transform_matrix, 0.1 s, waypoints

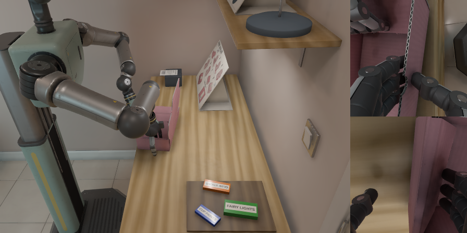R 420 -75 45, 9 7 -99, 8 99 8, 87, tips 0 -53 145, 23 52 147, 0 52 147, -23 52 147. L 362 65 51, 33 -44 -84, -89 15 -43, 0, tips 0 11 139, 23 -4 147, 0 -2 146, -23 0 145. Base. Camera 471 -1100 903, 4 82 -57, 100 -7 -4
right matrix: -0.993 0.084 0.087 0.420 0.090 0.994 0.068 -0.075 -0.081 0.076 -0.994 0.045; gripper: 0.087; thumb: 0.000 -0.053 0.145; index: 0.023 0.052 0.147; middle: 0.000 0.052 0.147; ring: -0.023 0.052 0.147
left matrix: -0.316 -0.891 0.326 0.362 -0.887 0.155 -0.435 0.065 0.337 -0.427 -0.839 0.051; gripper: 0.000; thumb: 0.000 0.011 0.139; index: 0.023 -0.004 0.147; middle: 0.000 -0.002 0.146; ring: -0.023 0.000 0.145
base: 0.000 0.000 0.000

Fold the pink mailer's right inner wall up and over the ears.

right matrix: -0.983 0.185 0.005 0.415 0.185 0.982 -0.029 -0.079 -0.010 -0.028 -1.000 0.041; index: 0.023 0.049 0.147; ring: -0.023 0.051 0.147
left matrix: -0.314 -0.894 0.320 0.363 -0.891 0.161 -0.425 0.065 0.329 -0.418 -0.847 0.043; thumb: 0.000 -0.005 0.132; index: 0.023 0.015 0.137; middle: 0.000 0.014 0.138; ring: -0.023 0.013 0.138
